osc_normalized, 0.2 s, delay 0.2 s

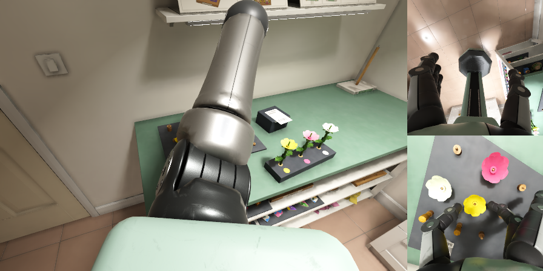R -34 -766 42, -16 13 -98, 58 82 1, 49, tips 0 -35 145, 23 102 129, 0 32 147, -23 103 129. L 484 33 294, 0 0 -100, 0 -100 0, 126, tips 0 76 145, 23 -74 147, 0 -74 147, -23 -74 147. Base. Head -86 41. Camera 58 -88 604, 5 -75 -65, -100 -7 0

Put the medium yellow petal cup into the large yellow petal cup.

[-0.003, -0.001, -0.003, 0.000, 0.000, 0.000, 0.39, 0.000, 0.009, 0.000, 0.000, 0.000, 0.000, 0.000, -0.009, 0.000, 0.000, 0.000, 0.000, 0.000, 0.000, 0.000, 0.000, 0.000, 0.000, -1.00, 0.000, 0.000, 0.000, 0.000, 0.000, 0.000, 0.000, 0.000, 0.000, 0.000, 0.000, 0.000, 0.000, 0.000, 0.000, 0.000, 0.000]
